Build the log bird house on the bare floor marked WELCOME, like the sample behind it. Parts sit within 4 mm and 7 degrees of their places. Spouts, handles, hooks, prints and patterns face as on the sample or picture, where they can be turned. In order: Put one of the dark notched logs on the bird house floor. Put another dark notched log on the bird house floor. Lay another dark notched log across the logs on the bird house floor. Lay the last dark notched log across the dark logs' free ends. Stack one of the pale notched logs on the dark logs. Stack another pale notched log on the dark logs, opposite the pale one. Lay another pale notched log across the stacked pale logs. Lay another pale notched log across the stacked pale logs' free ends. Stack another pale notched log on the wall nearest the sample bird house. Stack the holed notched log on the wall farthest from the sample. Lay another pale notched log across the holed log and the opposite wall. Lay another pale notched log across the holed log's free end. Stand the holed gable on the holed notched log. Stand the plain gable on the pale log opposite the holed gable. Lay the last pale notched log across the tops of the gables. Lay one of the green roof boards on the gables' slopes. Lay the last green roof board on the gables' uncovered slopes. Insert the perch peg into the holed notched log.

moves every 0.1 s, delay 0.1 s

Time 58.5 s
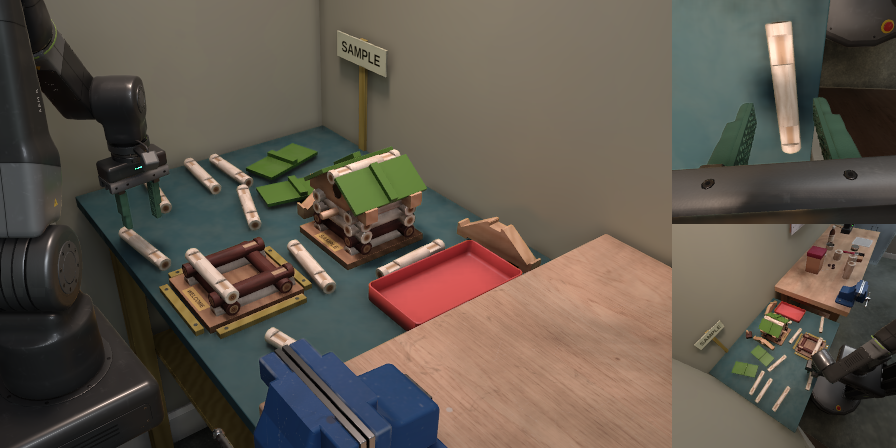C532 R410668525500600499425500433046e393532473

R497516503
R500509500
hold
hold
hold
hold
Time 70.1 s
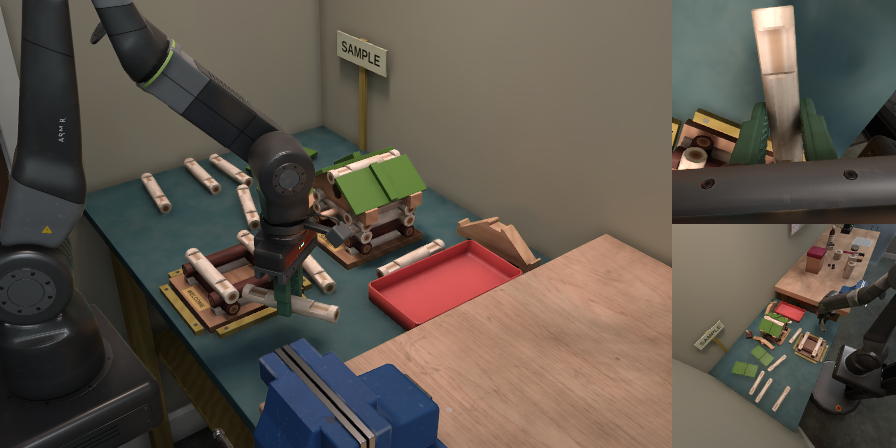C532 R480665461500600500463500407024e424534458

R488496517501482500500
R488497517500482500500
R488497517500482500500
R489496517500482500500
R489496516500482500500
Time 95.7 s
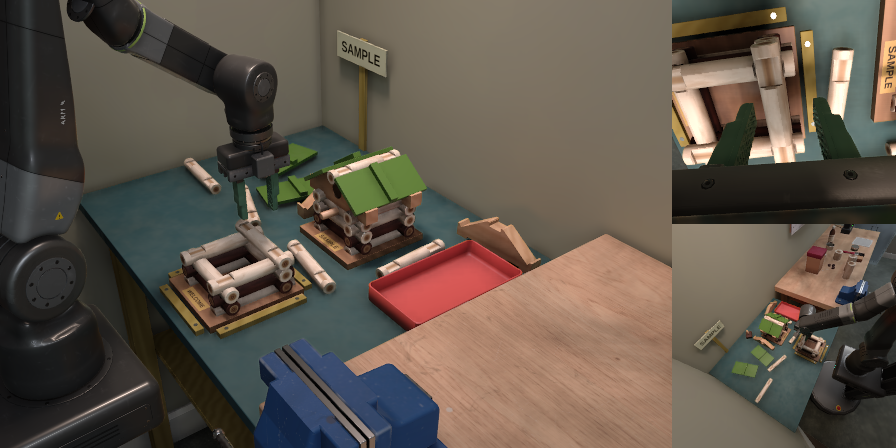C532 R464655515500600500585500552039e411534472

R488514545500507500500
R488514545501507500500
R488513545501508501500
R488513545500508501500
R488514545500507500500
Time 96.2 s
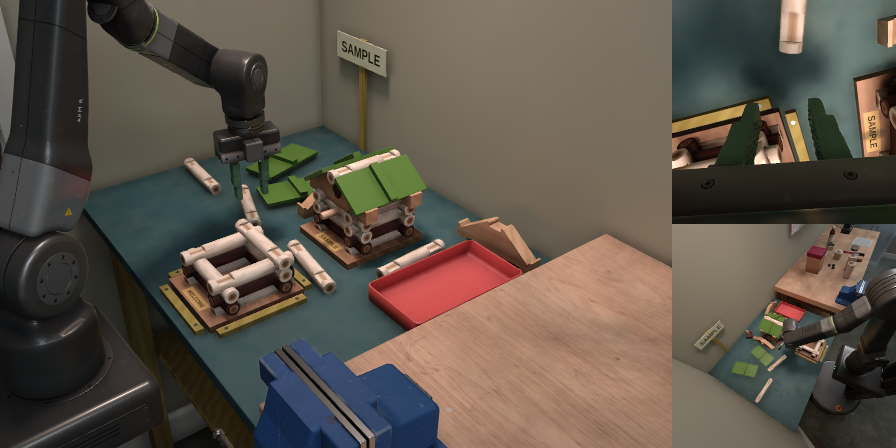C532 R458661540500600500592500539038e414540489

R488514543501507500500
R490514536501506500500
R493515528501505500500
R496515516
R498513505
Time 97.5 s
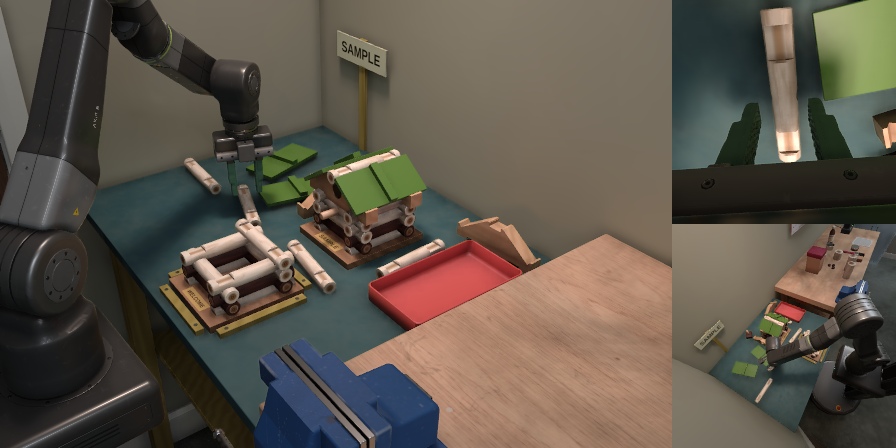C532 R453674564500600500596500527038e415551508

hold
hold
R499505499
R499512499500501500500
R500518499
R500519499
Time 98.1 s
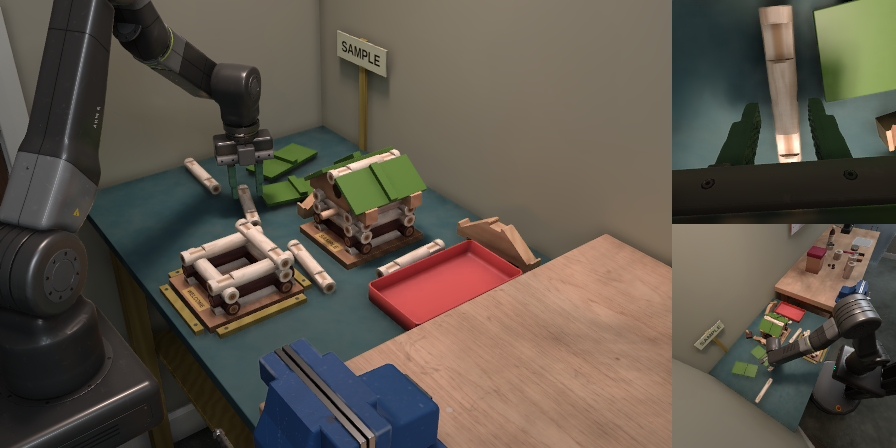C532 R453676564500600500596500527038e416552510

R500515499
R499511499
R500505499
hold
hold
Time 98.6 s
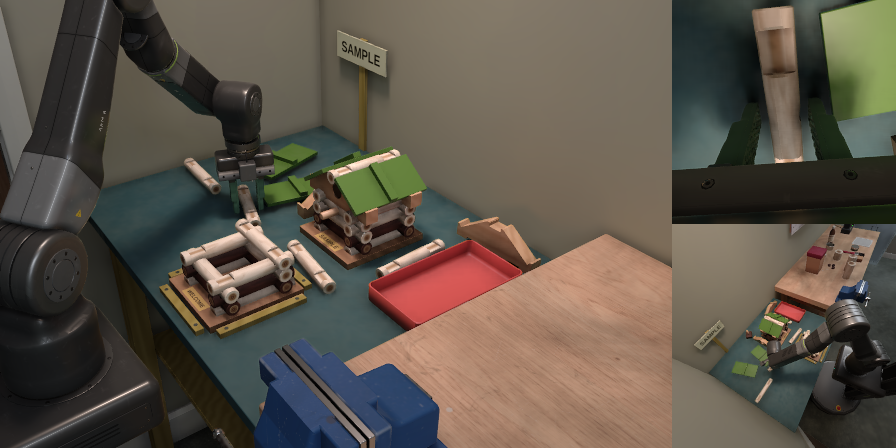C532 R453684564500600500596500526038e418556514

R500499499500500500461
hold
hold
hold
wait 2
R499491498
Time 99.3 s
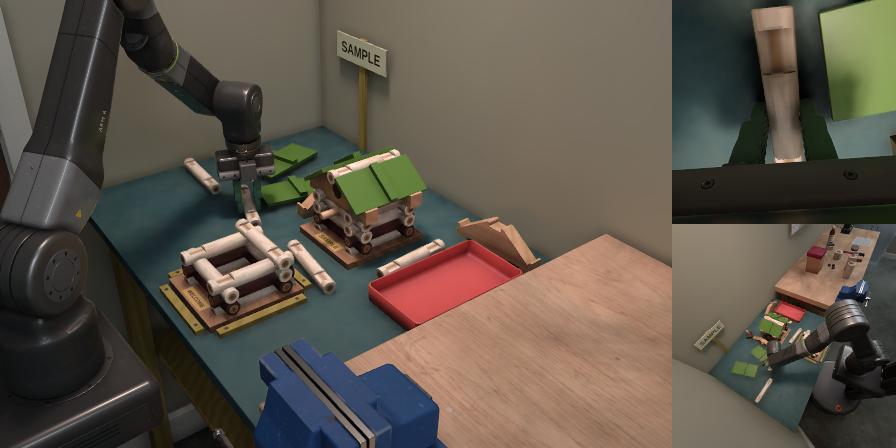C532 R453684564500600500596500526025e418556514

R499482498
R500470496
R500461493500499500500
R499457482500497500500
R497459470500496500500
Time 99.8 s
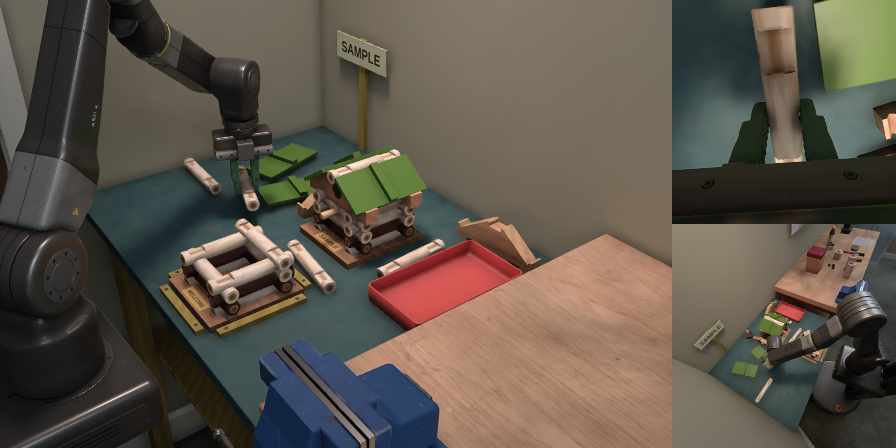C532 R453670562500600500596500528025e415550507

R497469458500495500500
R496481451500494500500
R496489448500493500500
R496492447500493500500
R496493446499493500500
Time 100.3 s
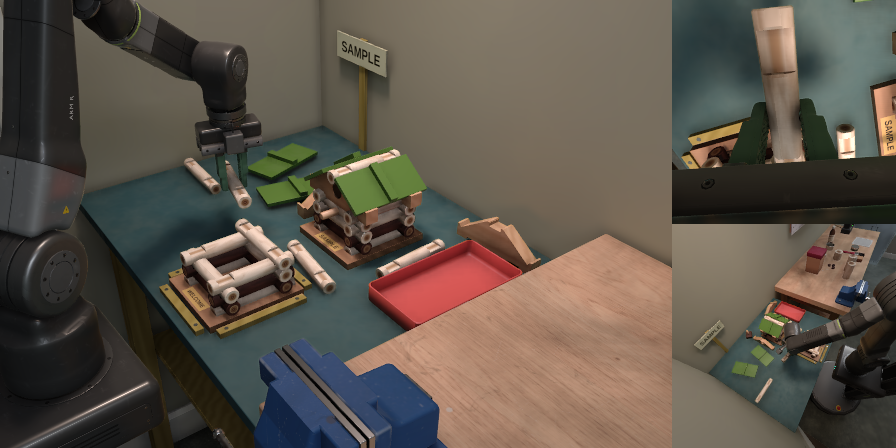C532 R451657537500600501592500538025e409537485

R495494446499493500500
R495494446500493500500
R496494446500493500500
R496494447499493500500
R496497449499494500500
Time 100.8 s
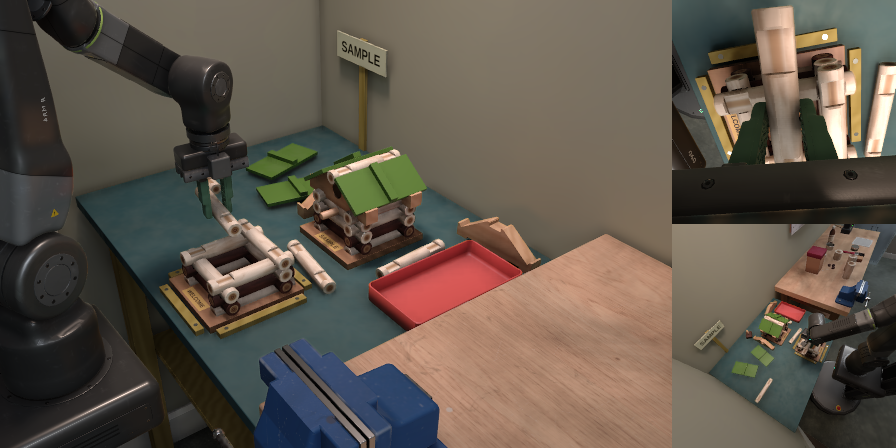C532 R447654505500600501586500552025e400530459

R497508457499495500500
R497518468499496500500
R499520484
R500517495500499500500
R500509499
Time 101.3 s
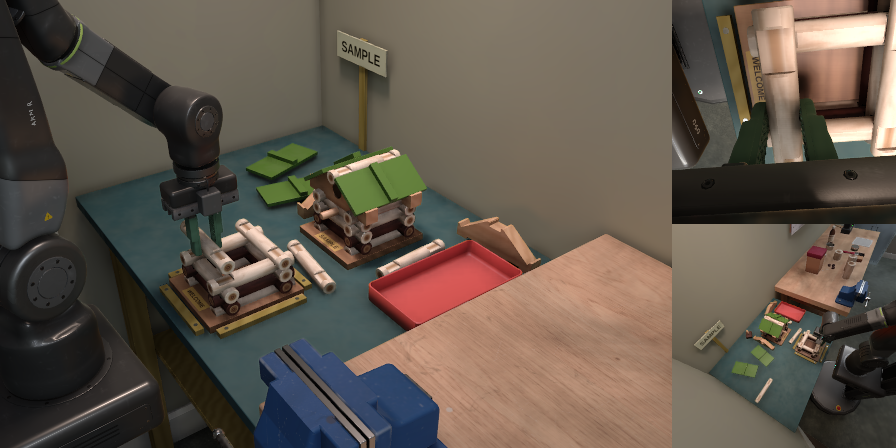C532 R445661491500600500582500557025e399530455

hold
R500500500
R500500500
hold
hold
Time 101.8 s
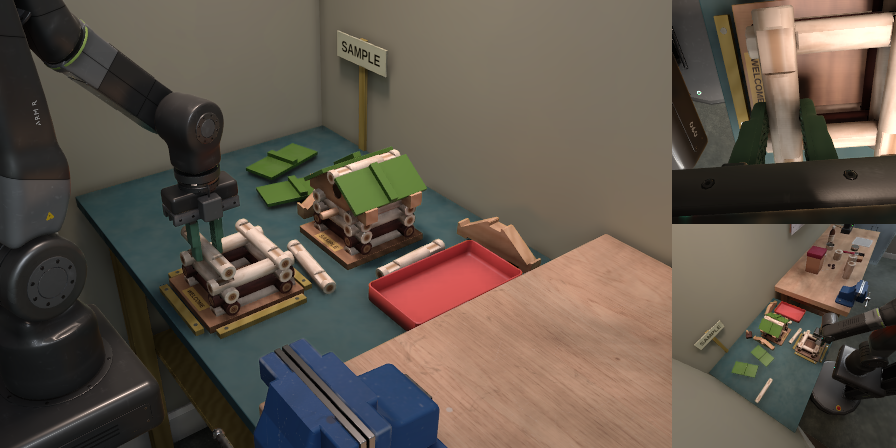C532 R445662491500600500582500557025e401530457

R500500500
R500500501
hold
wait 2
R500505500
R500510500
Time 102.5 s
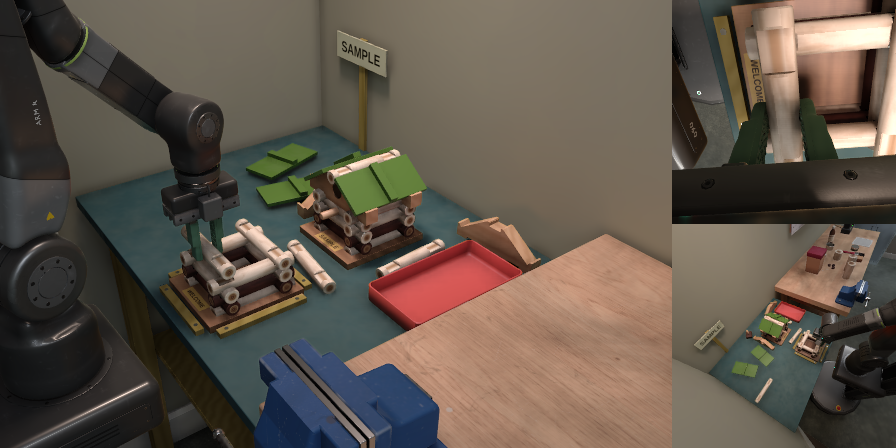C532 R446663491500600500582500557025e401530458

R500511499
R500509499
R500508500
R500507500500500500521
R500504500
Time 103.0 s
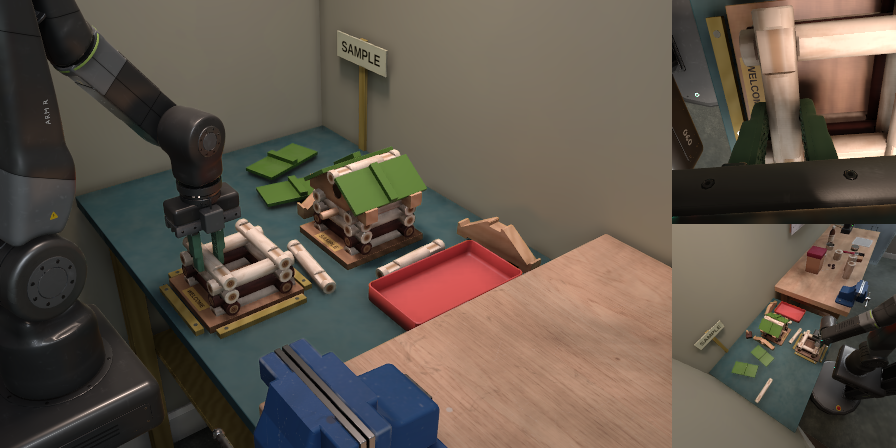C532 R446668491500600500582500557025e405531463

hold
hold
hold
hold
hold
hold
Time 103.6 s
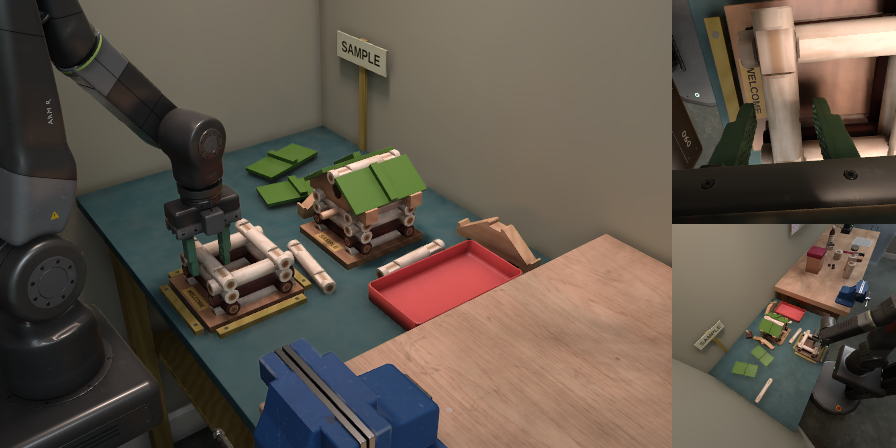C532 R446669491500600500582500557046e406531464

R500492500
R500484501500500500503
R498476507
R496472516
R492481531
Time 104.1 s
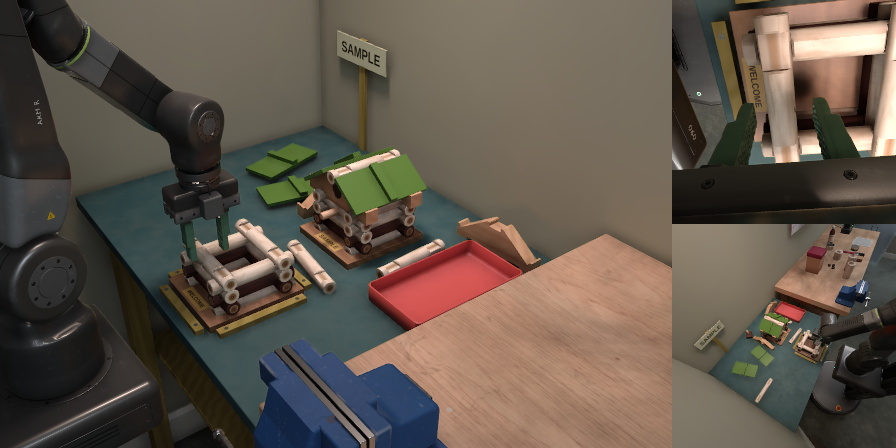C532 R445661493500600500582500557046e401530458

R489493543501501500500
R489500549501501501500
R489503550
R488504550501500501500
R488503550
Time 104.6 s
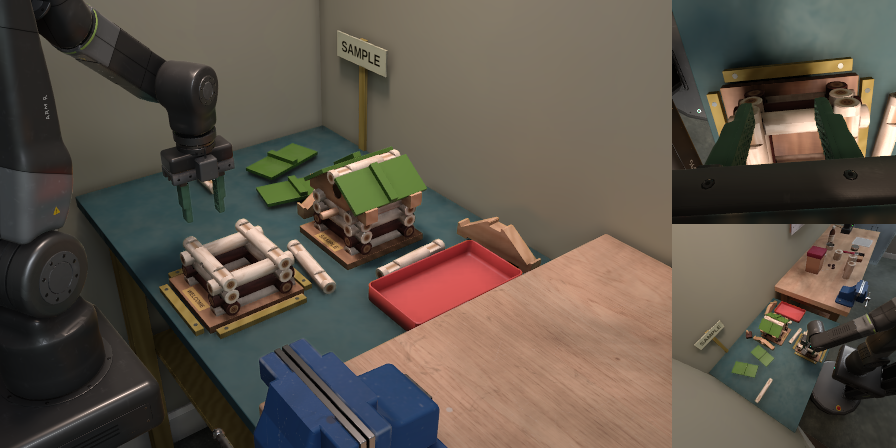C532 R440658518499600501583500556049e401531466

R489503549502501501500
R489504549
R488504549
R488503549
R489503549502501501500
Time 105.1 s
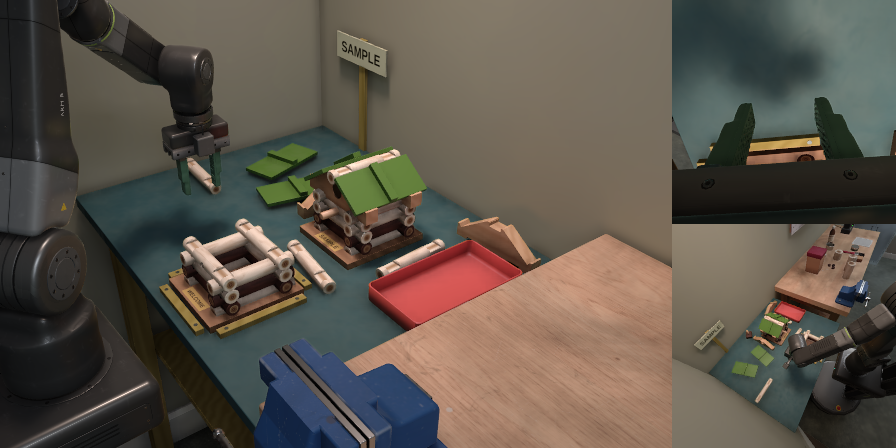C532 R434660545498600502583500555049e403536484

R489503549
R488503548
R488503548501500501500
R489503548502501501500
R489503548
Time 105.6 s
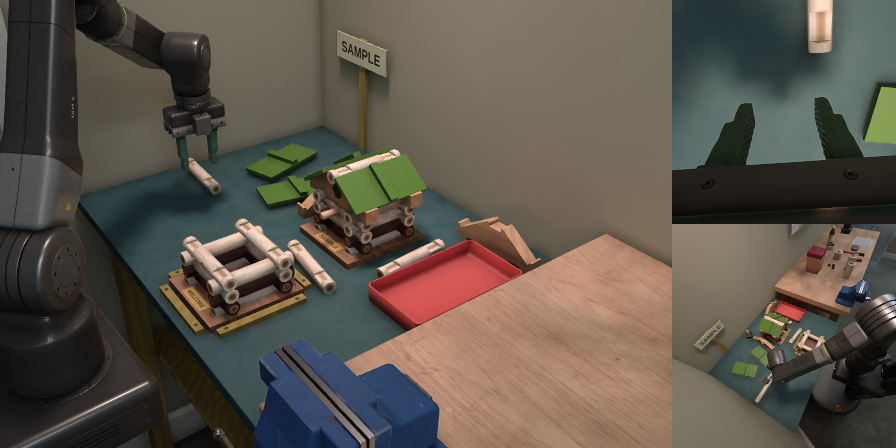C532 R429662573497600504584500554049e403545502

R489504548
R489506546501500501500
R492515535
R494522523502501500500
R497521511
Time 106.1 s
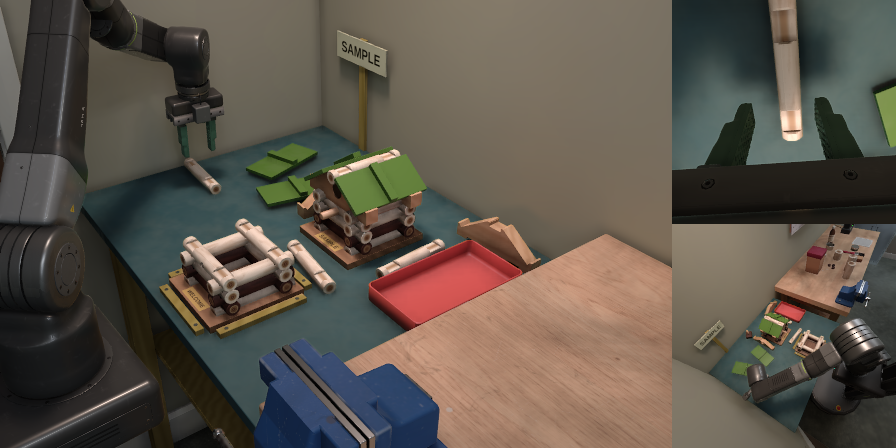C532 R424668597496600505584501553049e402557519

R499515503501500500500
R500508499
hold
hold
hold
hold
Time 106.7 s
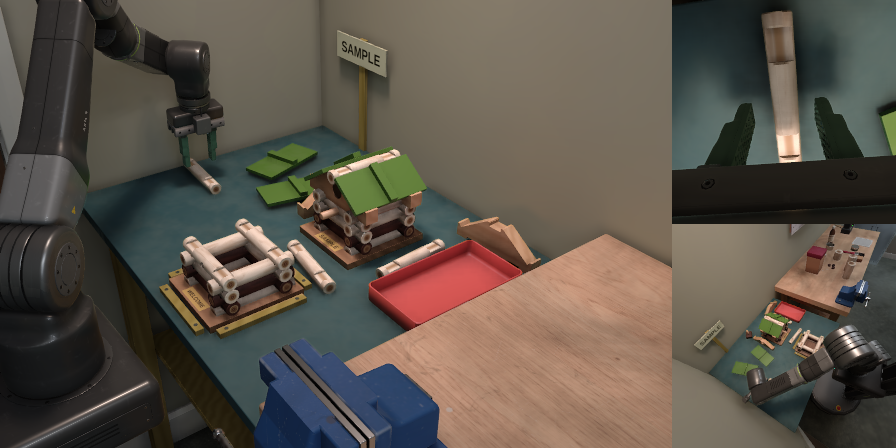C532 R424674599496600506585500553049e401561524

hold
R500498498
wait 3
R501505498
R501512498
R500517499
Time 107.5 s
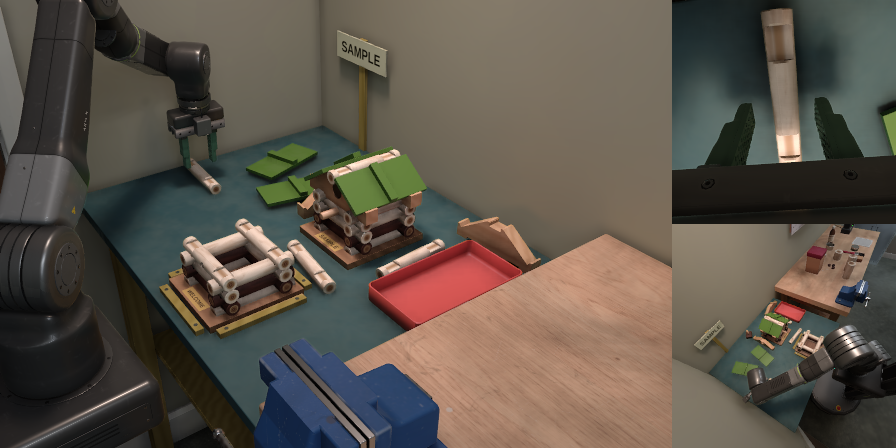C532 R424675598496600506585500553049e402561524

R500518499
R500516498
R500511499
R500506499
hold
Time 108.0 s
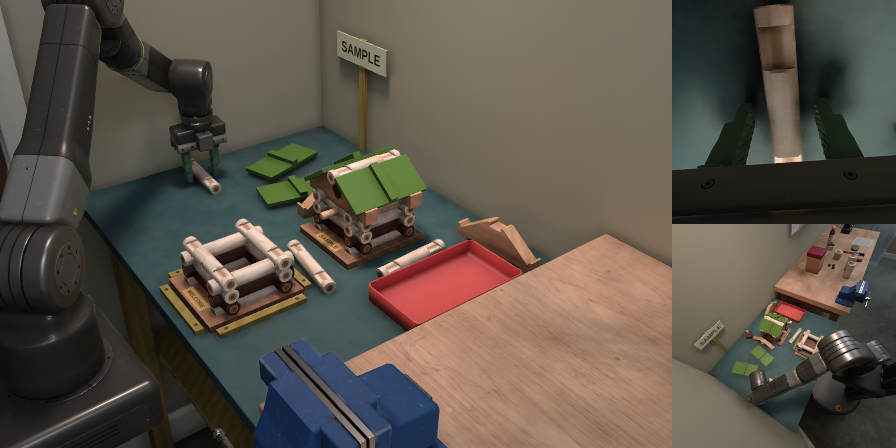C532 R424684599496600506585500553049e402566528

R500499498
R500498498500500500460
R500499499500500500460
R500499499500500500460
hold
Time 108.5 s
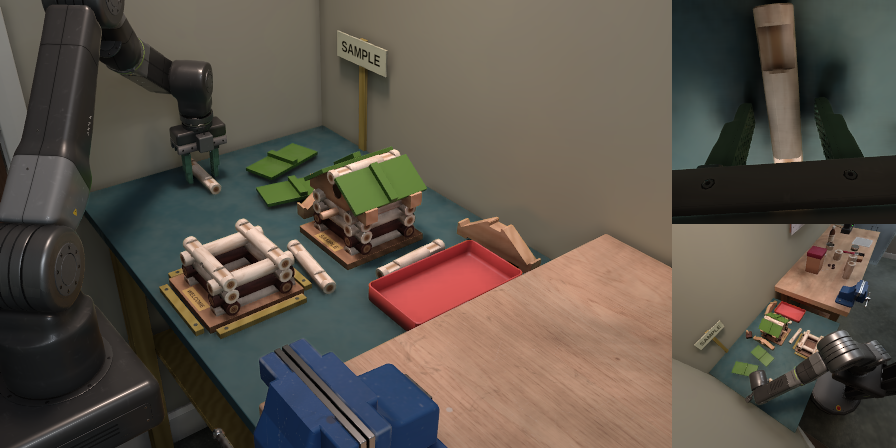C532 R424684598496600506585500553047e402566528

R500499499500500500464
hold
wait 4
R499491499
R500482497
R503473491501503500500
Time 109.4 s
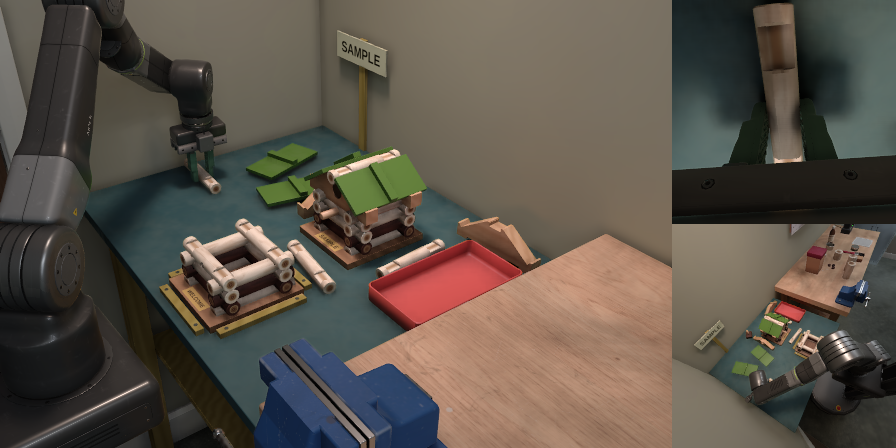C532 R424682599496600505585500553024e402564526

R506468484501506500500
R511472471500511500500
R515480460499516500500
R517486455500518500500
R517489453500518500500
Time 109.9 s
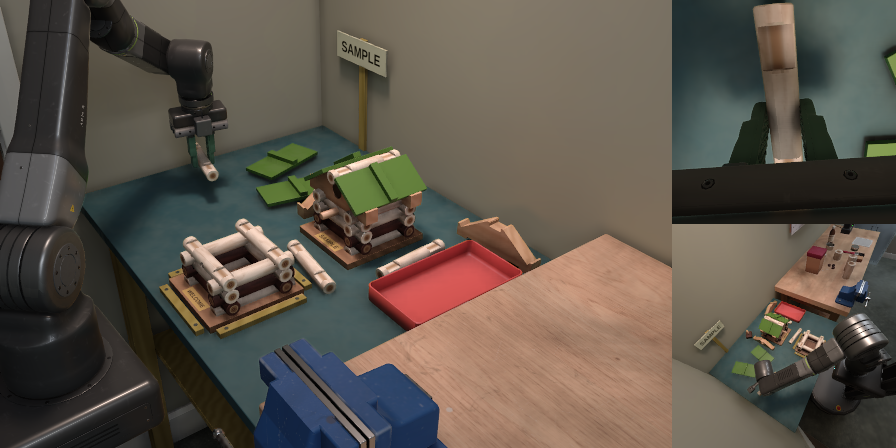C532 R428669587497600506592500538024e403553515

R517490453500518500500
R518490454499518500500
R517490454499518500500
R517490454500518500500
R518490453500518500500
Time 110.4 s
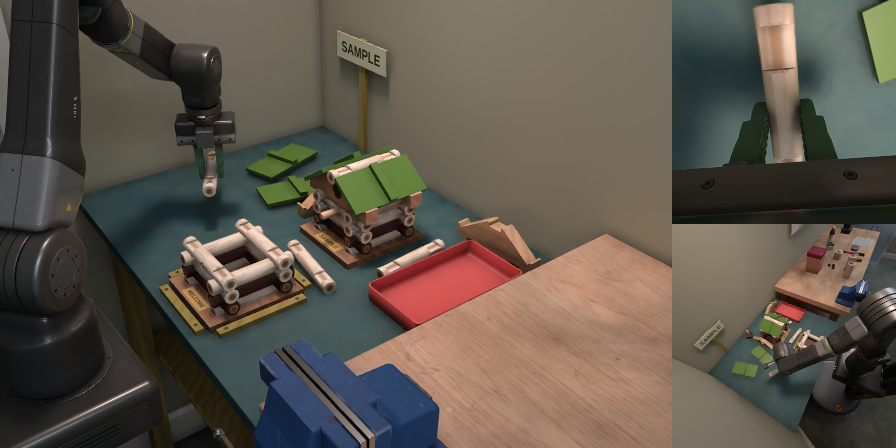C532 R438664559500600507600500501024e406540493

R518490453500518500500
R517490454499518500500
R517490454499518500500
R517491454500518500500
R518491453500518500500
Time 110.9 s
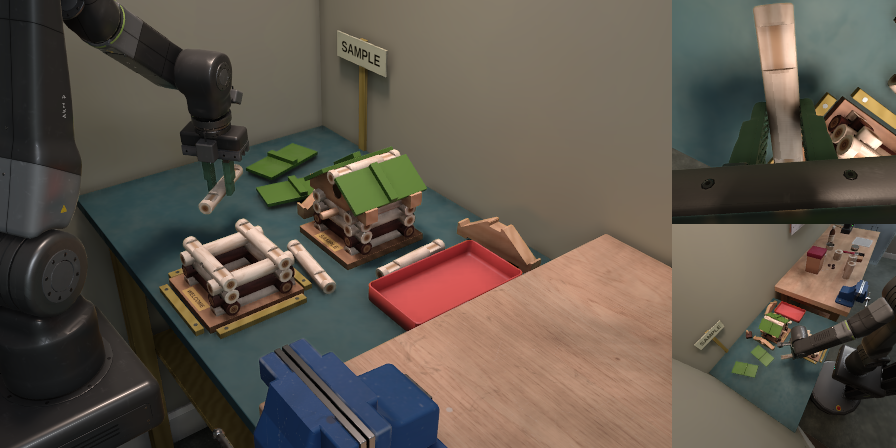C532 R446659536502600507595501470024e406535479

R518490454499518499500
R517490454499518499500
R517491454499518500500
R518491454500518500500
R518491454500518500500
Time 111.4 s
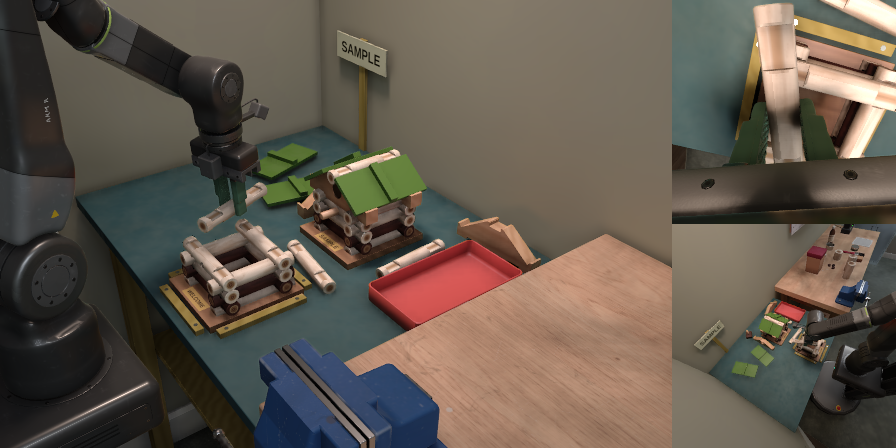C532 R455654510504600506580500439024e403531462

R517493456499518500500
R514505464499515500500
R510517473499510499500
R506519485499506499500
R502515495
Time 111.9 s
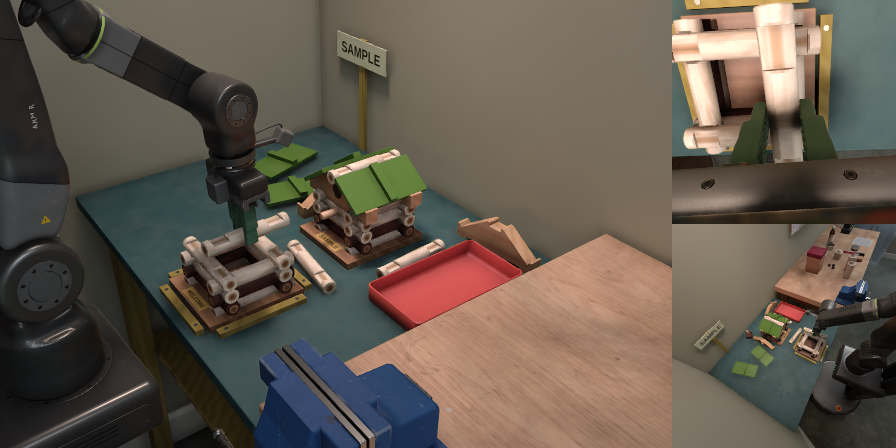C532 R463655489505600504559500419024e402530456

R501509500500500500500
R500503500
hold
hold
hold
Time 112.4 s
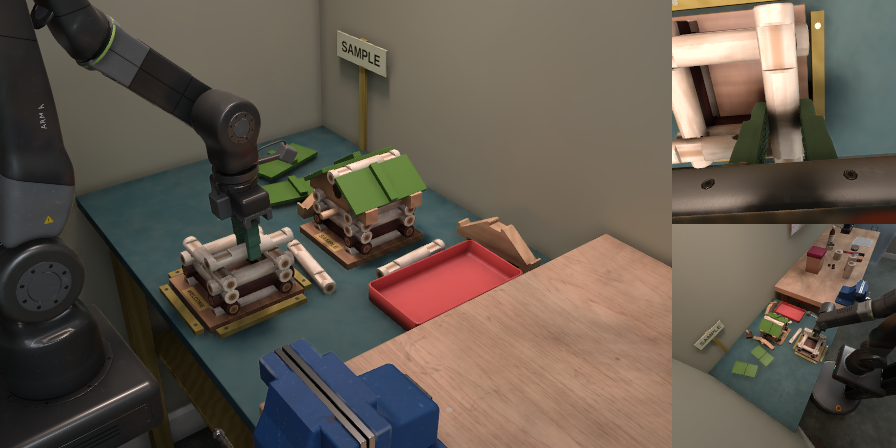C532 R463659487506600504557500418024e406531459

hold
R500500501
hold
R499500501
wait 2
R500505499
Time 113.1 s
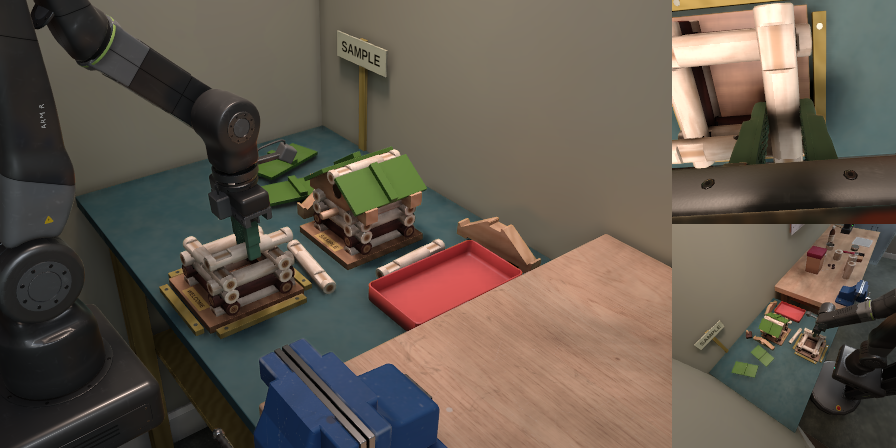C532 R463659488506600504557500418024e406531459

R500509499
R500510499
R499509500
R499508500
R500506500500500500522
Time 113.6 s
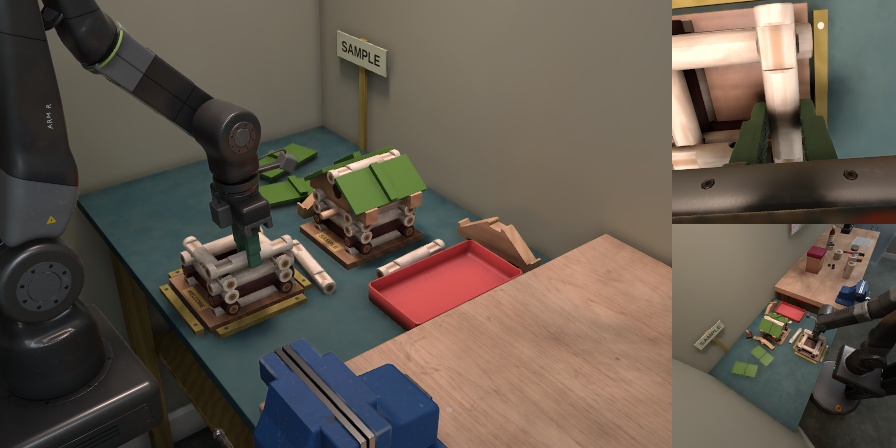C532 R463664487506600504557500418024e409531462

R500504500
hold
hold
hold
hold
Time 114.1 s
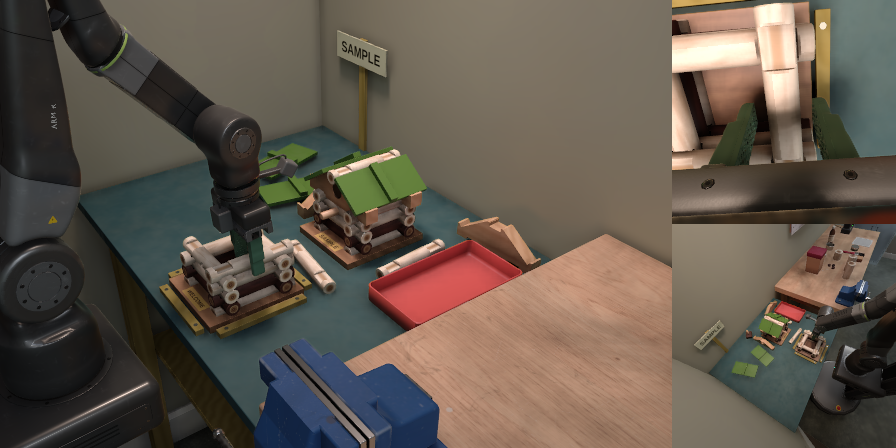C532 R463666488505600504557500418046e411532463

hold
hold
R499492499
R499483499
R501474501500496500500
R503471505500492500482
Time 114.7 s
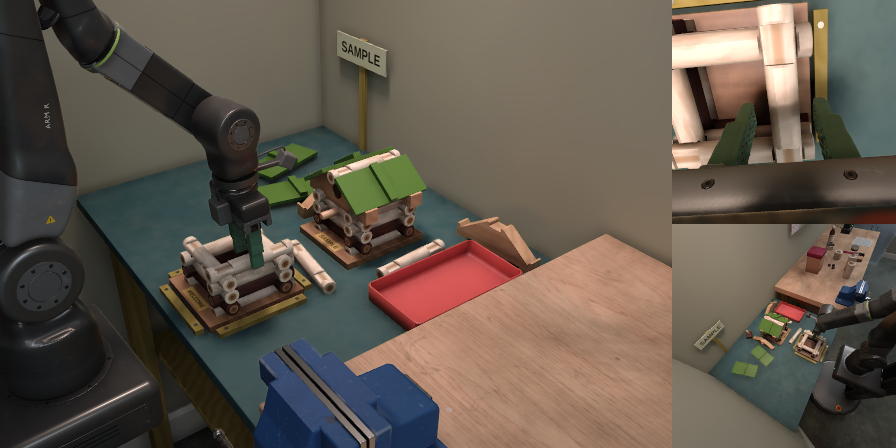C532 R463661488506600504558500418046e408531460

R505476508499487500500
R507485511499483500500
R509493512499482500500
R510497512499482500500
R509500513499482500500
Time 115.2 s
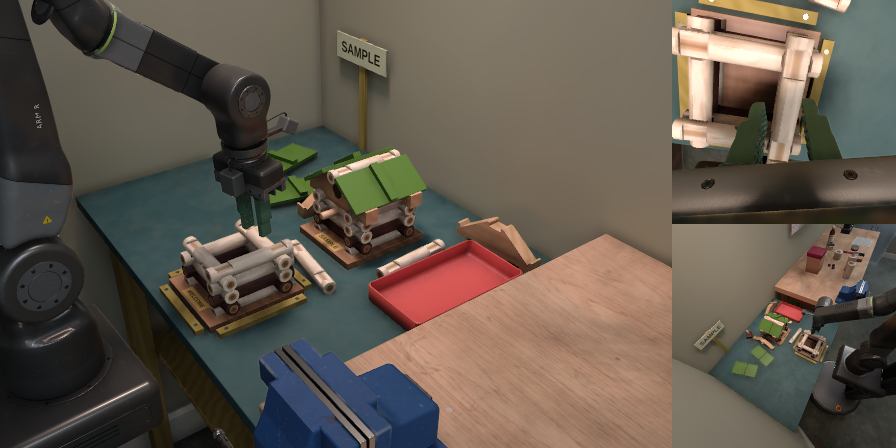C532 R467651493504600504578499438028e404530457

R509502513499482500500
R509503512499481500500
R509504511499481500500
R509504512500482500500
R509504512499482500500
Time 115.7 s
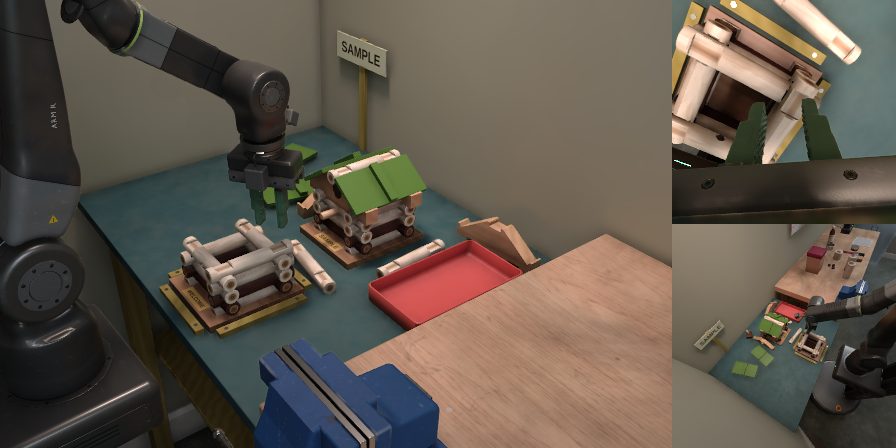C532 R472653499503600503595498469028e410532463

R509504512499482500500
R509505513499482500500
R509505512499482500500
R509506512499482500500
R509508511500482500500
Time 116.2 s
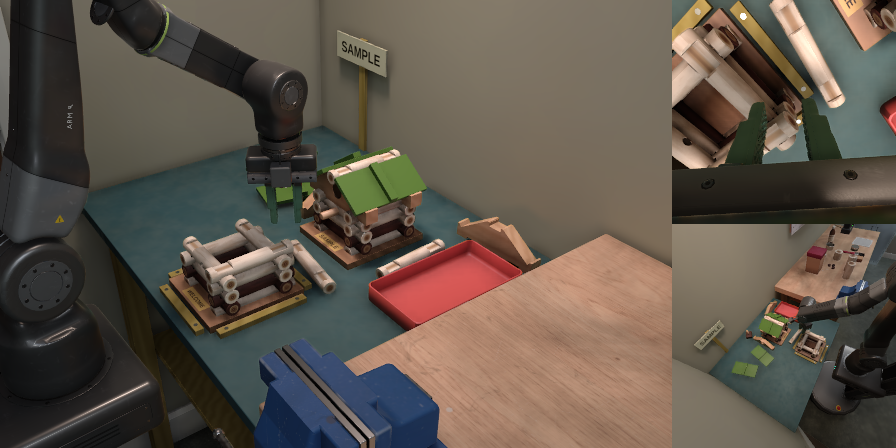C532 R478656506501600502600499504028e417534470

R509510512500482500500
R509513512499482500500
R509517511499482500500
R508524509499484500500
R506529508500488500500
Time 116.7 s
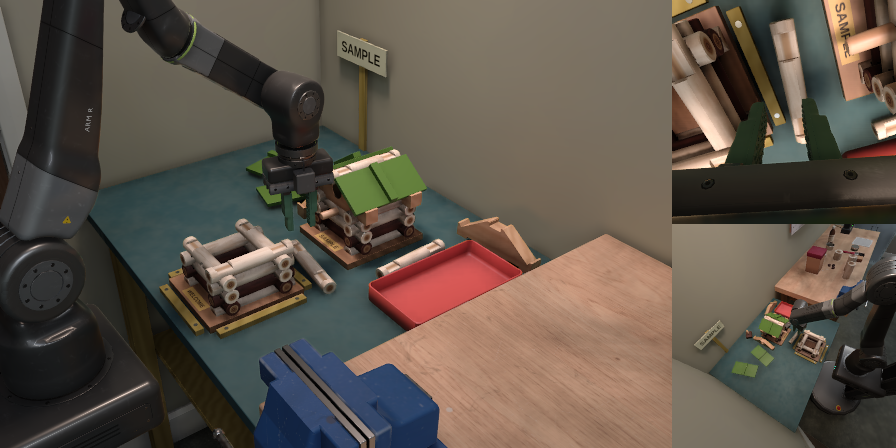C532 R483664513500600501593500538028e425539478

R503525505500493500500
R501517501
R499508499
hold
hold
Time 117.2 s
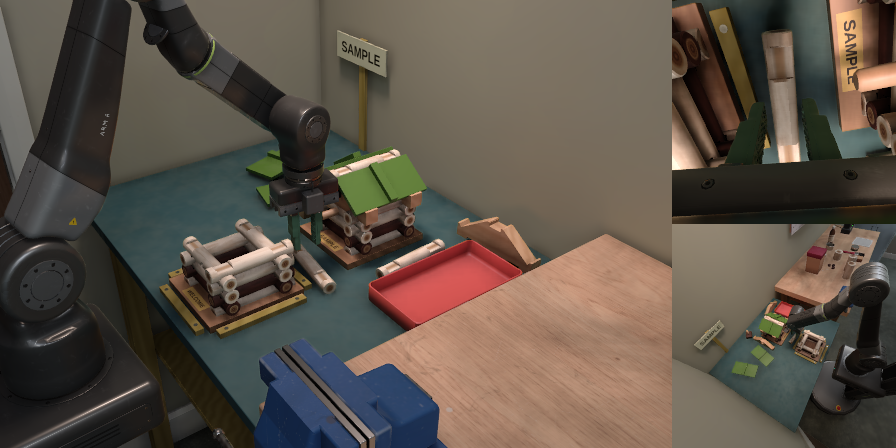C532 R485674515500600500589500546028e432544486

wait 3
R499499499
hold
hold
R499496499497500498500
R499493499493500496500
R499493499490500494500
R499495499488500494500
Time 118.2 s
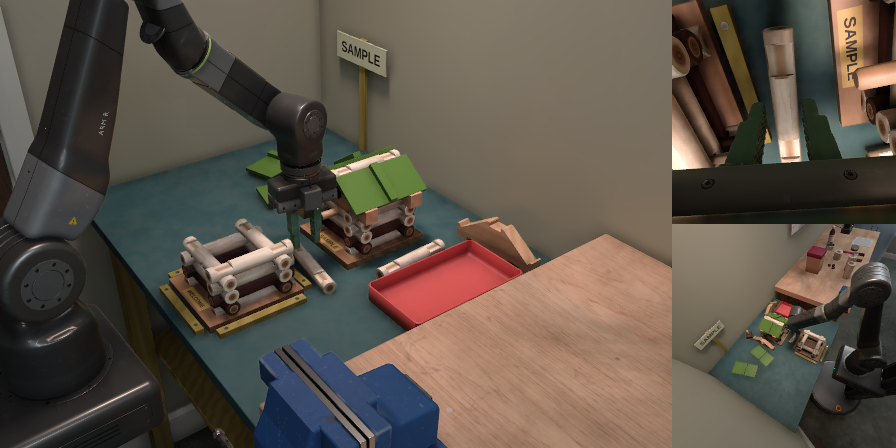C532 R485672514503600495589500546028e431544486

R499501500491499495500
R500506500496500497500
R500505499499500499500
hold
R499500499
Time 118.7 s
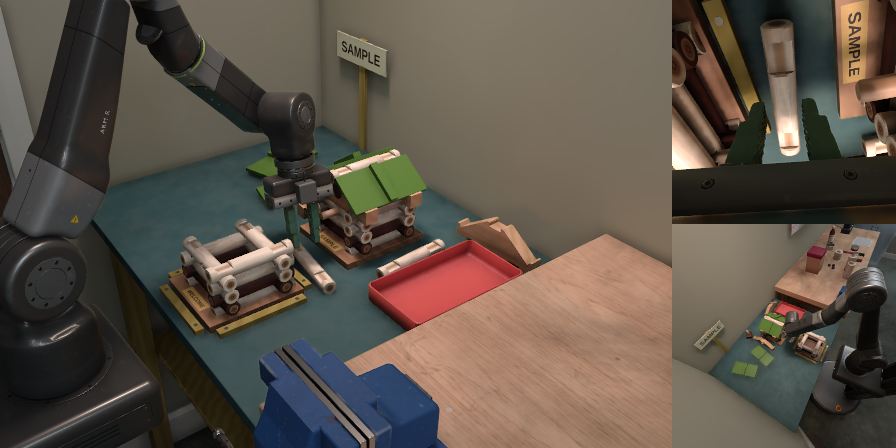C532 R485673514510598482589500546028e430545491

hold
R499499499
R499497499503500502500
R499495499507500504500
R500494499510500505500
R500496500511500506500
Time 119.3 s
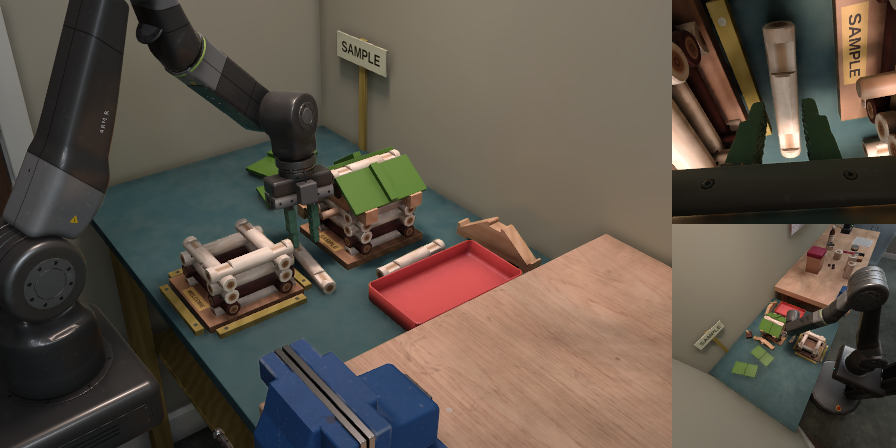C532 R484672514507599487589500546028e430545489

R500502500509500505500
R499507499505500503500
R499506499
hold
hold
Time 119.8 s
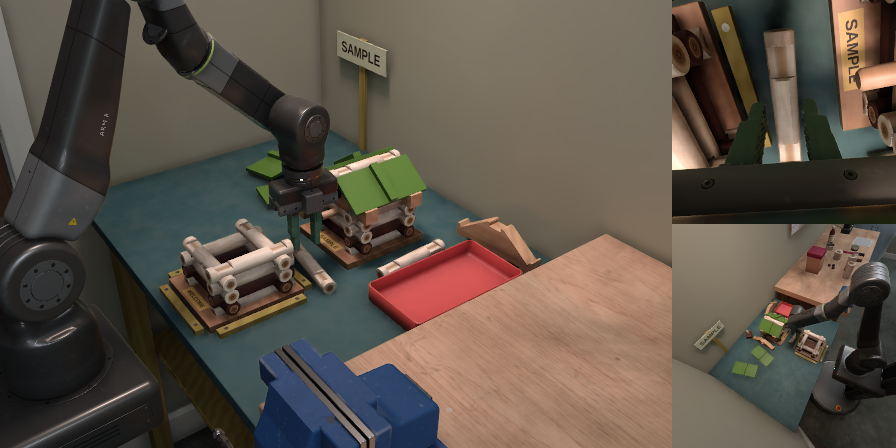C532 R485674514500600500589500546028e432544486

hold
R499496499497500498500
R499493499493500496500
R498493500490500494500
R499495500489500493500
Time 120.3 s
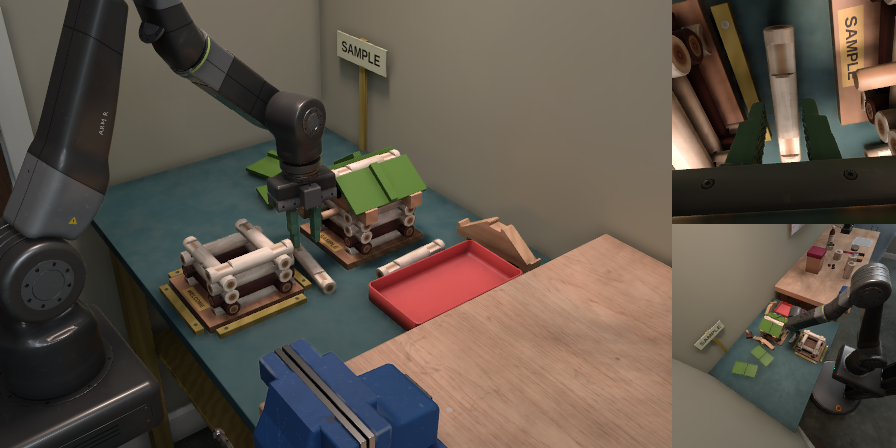C532 R485672514504600493589500546028e431544486

R500501500491500495500
R500506499495500498500
R500505499
R499501499500500499500
hold
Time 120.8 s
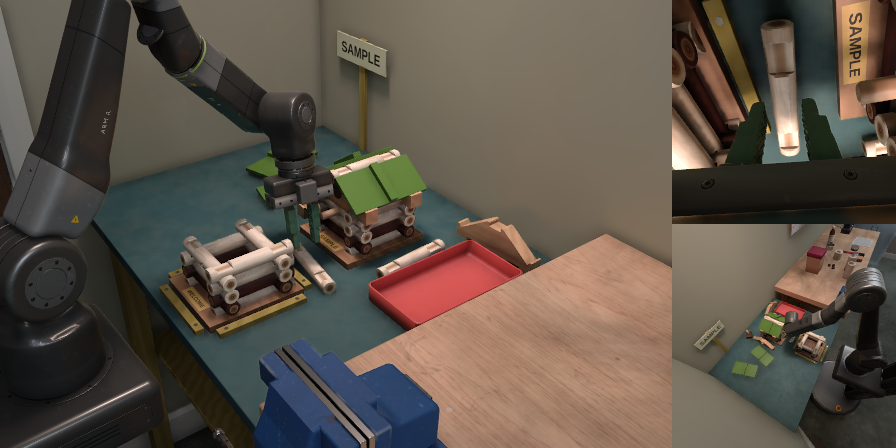C532 R485673514509598481589500546028e430546491

hold
R500497499503500502500
R499495499507500504500
R499495499511500506500
R499497499512500507500
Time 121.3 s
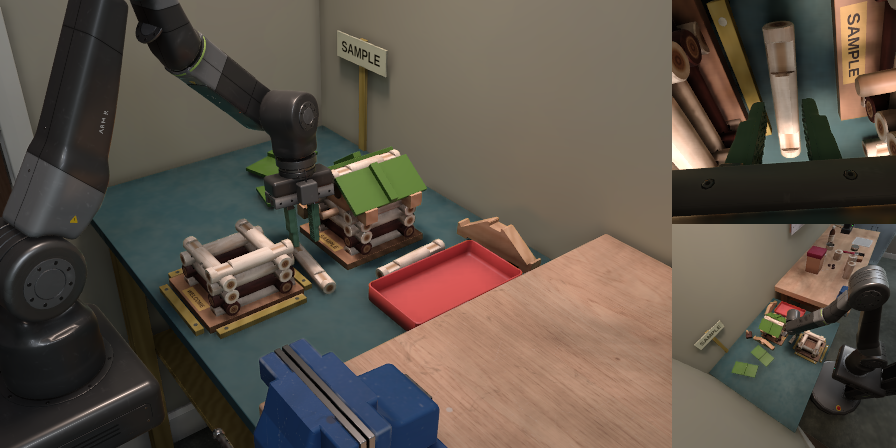C532 R484672514506599489589500546028e430545489

R500502500509500505500
R500507500505501502500
hold
R499501499500500500500
hold
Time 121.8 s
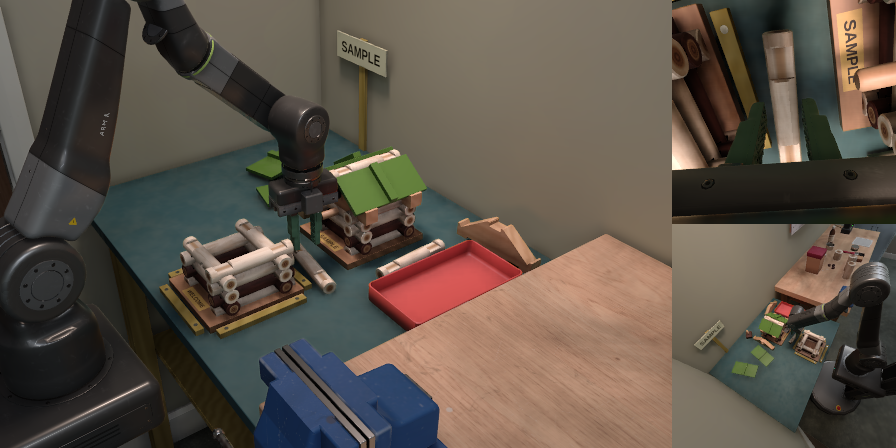C532 R484674514500600500589500546028e432544486

hold
R500508500500500500503
R500516500
R500518499
R499516499
R499514499
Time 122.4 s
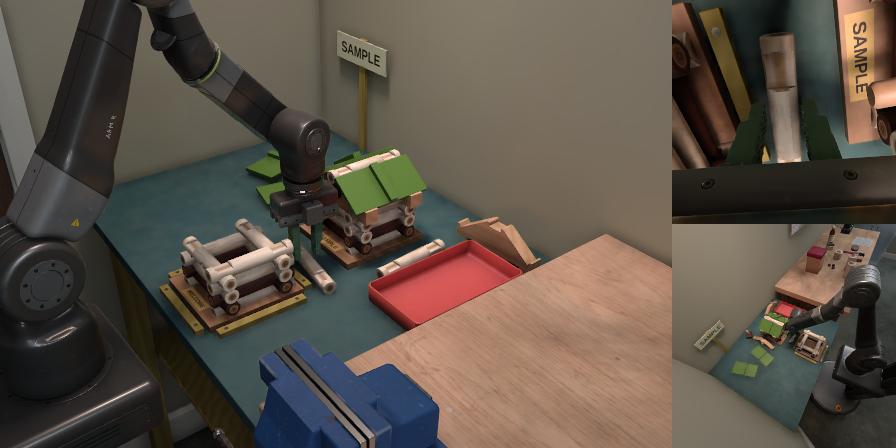C532 R485680514500600500589500546028e435547488

R499511499
R500506499
hold
hold
R499499500500500500468
hold
